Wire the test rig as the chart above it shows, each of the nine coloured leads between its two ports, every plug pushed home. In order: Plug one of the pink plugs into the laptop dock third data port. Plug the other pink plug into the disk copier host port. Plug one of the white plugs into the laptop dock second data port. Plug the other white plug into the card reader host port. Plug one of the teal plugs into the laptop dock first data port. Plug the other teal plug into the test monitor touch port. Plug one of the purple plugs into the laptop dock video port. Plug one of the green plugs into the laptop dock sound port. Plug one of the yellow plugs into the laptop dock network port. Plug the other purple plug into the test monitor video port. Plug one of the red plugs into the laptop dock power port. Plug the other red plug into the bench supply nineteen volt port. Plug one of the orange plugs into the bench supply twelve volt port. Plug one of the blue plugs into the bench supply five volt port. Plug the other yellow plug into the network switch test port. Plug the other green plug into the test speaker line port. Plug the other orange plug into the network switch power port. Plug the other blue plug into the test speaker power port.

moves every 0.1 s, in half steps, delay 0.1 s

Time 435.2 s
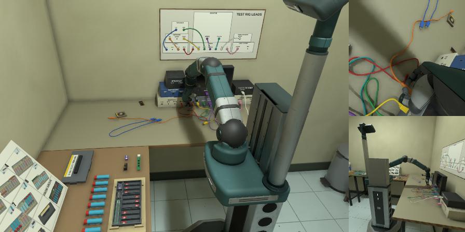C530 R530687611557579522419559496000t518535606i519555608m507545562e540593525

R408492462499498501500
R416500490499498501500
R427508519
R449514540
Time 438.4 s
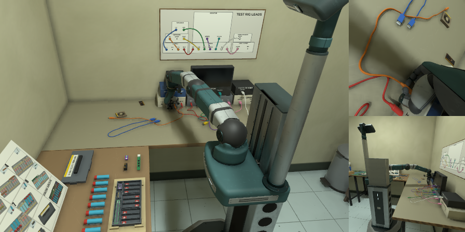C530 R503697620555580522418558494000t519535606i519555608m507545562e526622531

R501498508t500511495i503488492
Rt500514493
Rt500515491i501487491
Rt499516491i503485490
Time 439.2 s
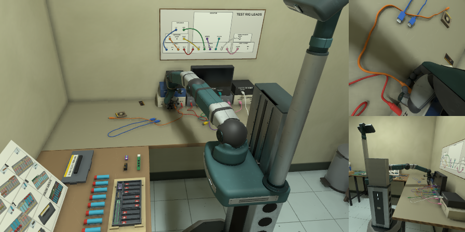C530 R502697621554580525418557495000t521536606i519555608m507545562e526621531

R499500489496502499500
Rt500513493i503487492
Rt499508496i501491495
Rt499507497i501493496
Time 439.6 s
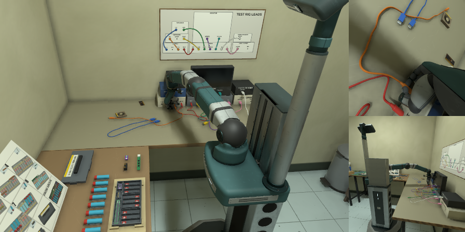C530 R503697619555580523418557494000t520536606i519555608m507545562e526619531

R499500499i502493495
R501500499t500507496
hold
R501500499500502500500
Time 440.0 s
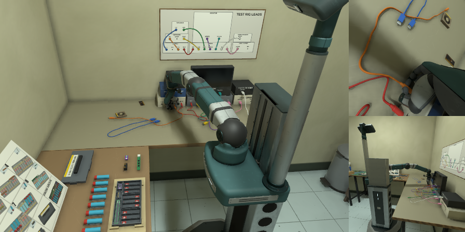C530 R503697619555580523418557494000t519536606i519555608m507545562e526619530

R501500499503508503500
R501498499506514505500
R503496500507518507500t500508496i500492495
R503496500506516505500t500507497i500492496
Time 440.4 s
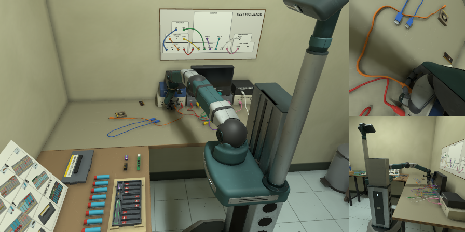C530 R503697618555581521417556501000t519536606i520555608m507545562e526616530

R501496499504508504500
hold
hold
hold
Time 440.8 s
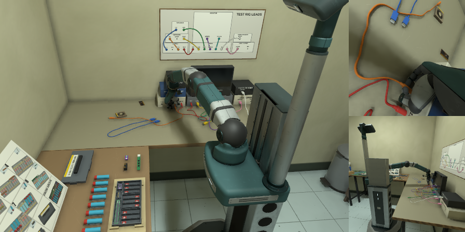C530 R503696618554582521416554507000t519536606i519555608m507545562e527612529

R499500504
R499500507
R501502508
R501500508
R500500506
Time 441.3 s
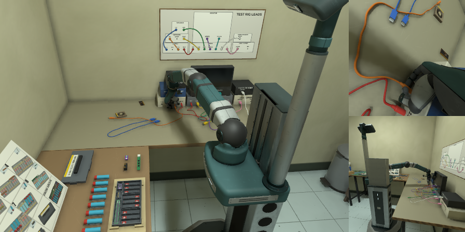C530 R503697620554582521416554507000t519536606i519555608m507545562e527614530

R500498506
R499496507
R499496507t501508496i502492495
R499498507t501510495i502490494
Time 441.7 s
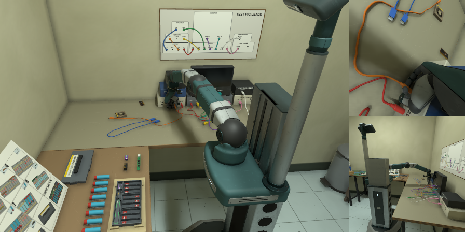C530 R503697621554582520416554507000t519536606i518555609m507545562e527616530

Rt501512494i503489493
Rt499513493i503487491
R502498504500502500500t499515492i503485490
Rt500516491i504484489
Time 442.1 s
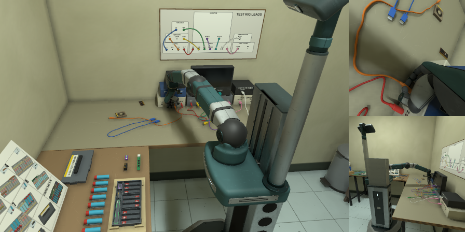C530 R503697621554581521416554507000t520536606i518555609m507545562e527617530

hold
R500498503500500500500
R499496501501494499500
R500494500501488499500
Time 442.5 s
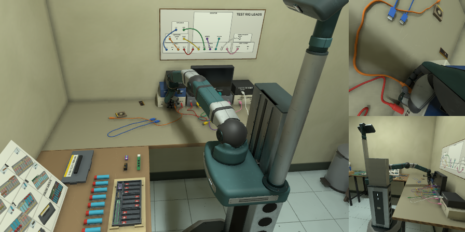C530 R503697621554581521416554507000t520536606i519555609m507545562e527617530

R500490497501478496500
R500488497502472494500
R499490499502476494500
R497490503503486497500
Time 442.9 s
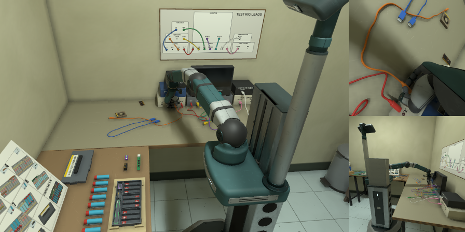C530 R503696621553579530418557495000t520536606i518556609m507545562e527613530

R496492507501494499500
R496492510
R497494513
R497494513
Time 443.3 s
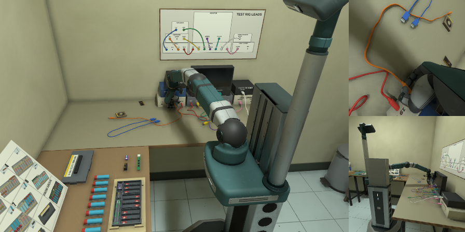C530 R503695622552579532419558491000t520536606i518556609m507545562e527614530

R497494513
R498494514
R498494511
hold
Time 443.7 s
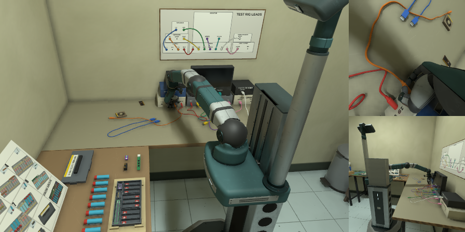C530 R503695623552579533419557491000t521536606i518556609m507545562e527617530

hold
R497494503t498513492i503486490
R499494499t498510495i502489493
Rt500503498i501496498
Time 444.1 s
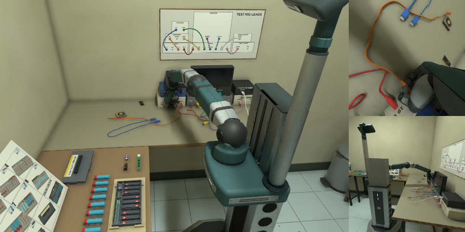C530 R503695623552579534418557492000t521536606i519556609m507545562e527616530

R499496499t501499500i500501500
R499496499t501496501i500503500
Rt500495501i499505499
Rt498492500i499510498m500499505
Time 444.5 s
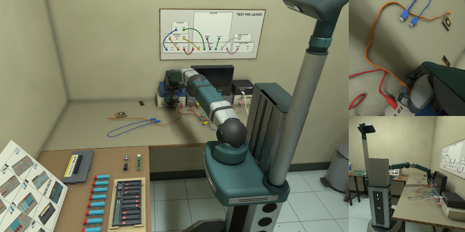C530 R502695623552579533418557492003t521534607i518558609m507545562e527616530

Rt497496500i499507499m500499506
Ri499503499m500498508
R499498499m500499507
R491486492500498500500t499500500i500499500
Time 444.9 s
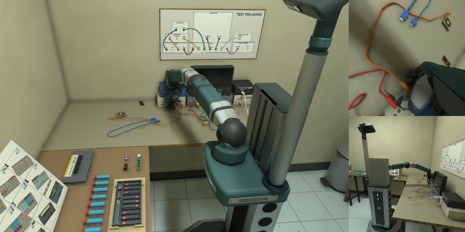C530 R502695623552579533419557492011t519529607i517565608m507544569e527615530

R483470483501500501500t498494501i499505500m500500504
R489458467507512507500
R503454452516528515500t499496500
R517450435523540523500t500499499
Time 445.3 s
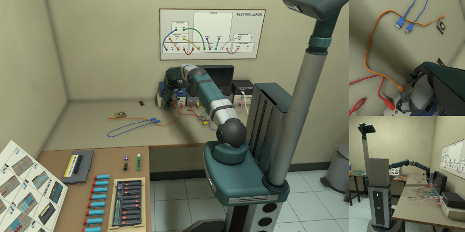C530 R500689618551579533416555498017t517524608i517569608m507543574e526606527

R524450425523548528500
R528452420523552534500
R529456422524552537500
R529456422522548538500
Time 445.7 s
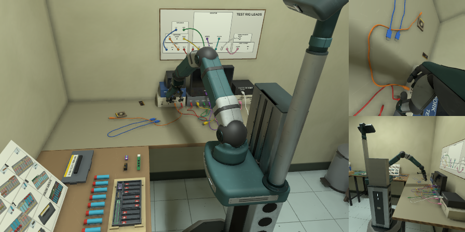C530 R505679603545584531413533536018t517524607i517570608m507543574e532578513

R529456422521546540500
R527462433518540537500
R522470448513532530500
R514484469507518519500
